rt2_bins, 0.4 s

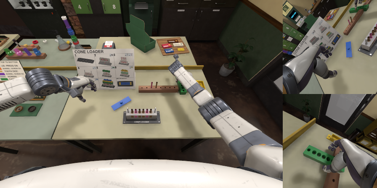R 696 -299 56, 26 1 -97, 2 -100 0, 66, tips 15 7 125, 24 87 126, 7 87 125, -10 40 66, -21 39 60. L 464 268 216, 0 0 -100, -91 41 0, 59, tips 15 -9 124, 24 -84 126, 6 -84 125, -10 -40 66, -22 -39 60. Base. Head 0 55. Camera 122 0 707, 57 0 -82, 0 -100 0

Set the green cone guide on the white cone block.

0 128 128 106 128 128 126 82 128 128 128 128 128 128 128 128 128 128 128 128 128 128 128 128 128 128 128 128 128 96 128 128 128 128 128 128 128 128 128 128 128 128 128 128 128 128 128 128 128 128
